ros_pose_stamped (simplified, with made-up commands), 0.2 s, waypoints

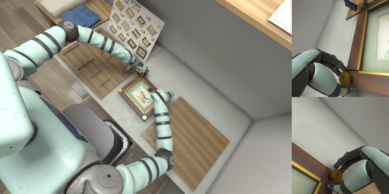R 536 -170 57, -1 -1 -100, 96 -27 0, 26, tips 13 20 105, 21 59 106, 5 58 105. L 558 65 57, -1 1 -100, -67 74 1, 27, tips 13 -20 105, 21 -59 106, 5 -59 106. Base. Camera 183 -228 871, 31 18 -93, 68 -73 8
right_pose: {position: {x: 0.5364, y: -0.1704, z: 0.0567}, orientation: {x: 0.796, y: 0.605, z: -0.006, w: 0.003}}
right_gripper: {position: 0.0260}
right_thumb: {thumb_x: 0.0127, thumb_y: 0.0199, thumb_z: 0.1047}
right_index: {index_x: 0.0207, index_y: 0.0586, index_z: 0.1056}
right_middle: {middle_x: 0.0053, middle_y: 0.0584, middle_z: 0.1050}
left_pose: {position: {x: 0.5581, y: 0.0650, z: 0.0566}, orientation: {x: 0.359, y: -0.933, z: -0.004, w: 0.003}}
left_gripper: {position: 0.0268}
left_thumb: {thumb_x: 0.0125, thumb_y: -0.0197, thumb_z: 0.1046}
left_index: {index_x: 0.0207, index_y: -0.0589, index_z: 0.1055}
left_middle: {middle_x: 0.0046, middle_y: -0.0593, middle_z: 0.1057}
base: {forward: 0.0000, left: 0.0000, turn_left: 0.000}

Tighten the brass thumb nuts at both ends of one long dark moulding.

right_pose: {position: {x: 0.5368, y: -0.1710, z: 0.0569}, orientation: {x: 0.678, y: 0.735, z: -0.002, w: 0.001}}
right_gripper: {position: 0.0263}
right_thumb: {thumb_x: 0.0128, thumb_y: 0.0204, thumb_z: 0.1047}
right_index: {index_x: 0.0207, index_y: 0.0580, index_z: 0.1055}
right_middle: {middle_x: 0.0053, middle_y: 0.0589, middle_z: 0.1050}
left_pose: {position: {x: 0.5579, y: 0.0633, z: 0.0562}, orientation: {x: 0.507, y: -0.862, z: -0.003, w: 0.004}}
left_gripper: {position: 0.0275}
left_thumb: {thumb_x: 0.0126, thumb_y: -0.0193, thumb_z: 0.1046}
left_index: {index_x: 0.0197, index_y: -0.0586, index_z: 0.1055}
left_middle: {middle_x: 0.0046, middle_y: -0.0591, middle_z: 0.1056}
base: {forward: -0.0001, left: 0.0000, turn_left: 0.000}
